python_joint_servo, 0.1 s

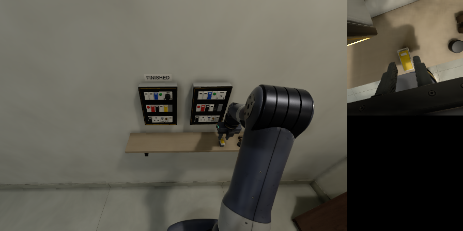R joints 18 37 85 3 49 -19, 539 -142 865, 16 0 -99, -2 -100 0, 31. Torso joints 423. Base. Camera 27 152 1459, 77 -1 -64, -2 -100 0
arm.servo_j([0.310, 0.640, 1.486, 0.061, 0.856, -0.325])
arm.gripper.move(0.031)
torso.move(0.423)
base.move(0.000, 0.000, 0.000)

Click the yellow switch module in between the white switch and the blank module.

arm.servo_j([0.311, 0.642, 1.486, 0.060, 0.854, -0.326])
